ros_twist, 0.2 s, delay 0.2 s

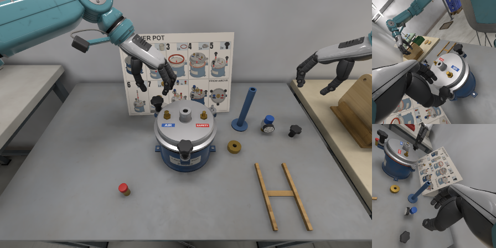R 560 -354 989, 0 0 -100, 63 78 0, 42, tips 15 18 125, 21 75 125, 4 75 125. L 553 87 986, 0 0 -100, 18 98 0, 45, tips 15 -17 124, 21 -77 125, 4 -78 125. Base. Head 0 50. Camera 177 0 1281, 64 0 -77, 0 -100 0

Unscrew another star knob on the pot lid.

right_twist: {linear: {x: 0.000, y: 0.015, z: 0.045}, angular: {x: -0.01, y: -0.01, z: -0.09}}
right_gripper: {position: 0.043}
right_thumb: {thumb_x: 0.000, thumb_y: 0.000, thumb_z: 0.000}
right_index: {index_x: 0.000, index_y: 0.000, index_z: 0.000}
right_middle: {middle_x: 0.000, middle_y: 0.000, middle_z: 0.000}
left_twist: {linear: {x: 0.001, y: 0.000, z: -0.051}, angular: {x: 0.00, y: 0.00, z: 0.00}}
left_gripper: {position: 0.045}
left_thumb: {thumb_x: 0.000, thumb_y: 0.000, thumb_z: 0.000}
left_index: {index_x: 0.000, index_y: 0.000, index_z: 0.000}
left_middle: {middle_x: 0.000, middle_y: 0.000, middle_z: 0.000}
cmd_vel: {linear: {x: 0.000, y: 0.000}, angular: {z: 0.00}}
head: {pan: 0.00, tilt: 0.00}
